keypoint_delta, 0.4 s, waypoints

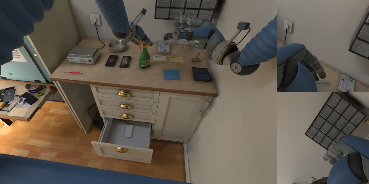R 161 265 645, -91 4 41, 41 -1 91, 154, tips 26 -17 196, 37 167 199, 7 168 200, -22 168 194. L 45 430 870, 64 67 37, 50 0 -87, 68, tips 26 -28 198, 37 -121 200, 7 -122 199, -22 -123 194. Head 8 46. Camera 1360, 0 72 69, 100 0 0

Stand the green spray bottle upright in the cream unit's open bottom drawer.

R500500500500501500500500500 L500501500483499529516499471t502479500i502515498m499514497r500507500
